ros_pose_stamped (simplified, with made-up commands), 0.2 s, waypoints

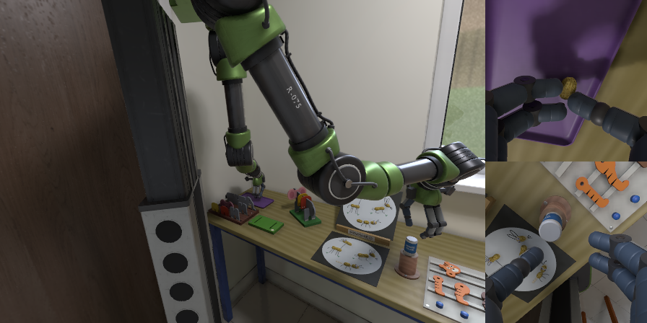R 583 -58 963, 0 0 -100, 5 -100 0, 43, tips 0 -31 146, 12 30 147, -12 30 147. L 188 604 804, 3 3 -100, 56 83 4, 2, tips 0 10 129, 12 -12 132, -12 -6 129. Base. Camera 61 -604 1381, 3 96 -27, 99 -6 -9
right_pose: {position: {x: 0.5826, y: -0.0578, z: 0.9626}, orientation: {x: 1.000, y: 0.026, z: 0.000, w: 0.000}}
right_gripper: {position: 0.0434}
right_thumb: {thumb_x: 0.0000, thumb_y: -0.0309, thumb_z: 0.1456}
right_index: {index_x: 0.0115, index_y: 0.0297, index_z: 0.1466}
right_middle: {middle_x: -0.0115, middle_y: 0.0296, middle_z: 0.1466}
left_pose: {position: {x: 0.1878, y: 0.6042, z: 0.8038}, orientation: {x: 0.294, y: 0.956, z: 0.017, w: 0.010}}
left_gripper: {position: 0.0016}
left_thumb: {thumb_x: 0.0000, thumb_y: 0.0100, thumb_z: 0.1293}
left_index: {index_x: 0.0115, index_y: -0.0116, index_z: 0.1316}
left_middle: {middle_x: -0.0115, middle_y: -0.0059, middle_z: 0.1295}
base: {forward: 0.0000, left: 0.0000, turn_left: 0.000}

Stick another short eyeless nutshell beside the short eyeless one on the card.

right_pose: {position: {x: 0.5829, y: -0.0582, z: 0.9622}, orientation: {x: 1.000, y: 0.026, z: 0.000, w: 0.001}}
right_gripper: {position: 0.0435}
right_index: {index_x: 0.0115, index_y: 0.0298, index_z: 0.1465}
right_middle: {middle_x: -0.0115, middle_y: 0.0297, middle_z: 0.1465}
left_pose: {position: {x: 0.2046, y: 0.5531, z: 0.8738}, orientation: {x: 0.467, y: 0.884, z: 0.014, w: 0.012}}
left_gripper: {position: 0.0000}
left_thumb: {thumb_x: 0.0000, thumb_y: 0.0071, thumb_z: 0.1278}
left_index: {index_x: 0.0115, index_y: -0.0063, index_z: 0.1290}
left_middle: {middle_x: -0.0115, middle_y: -0.0057, middle_z: 0.1296}
base: {forward: 0.0000, left: 0.0001, turn_left: 0.000}
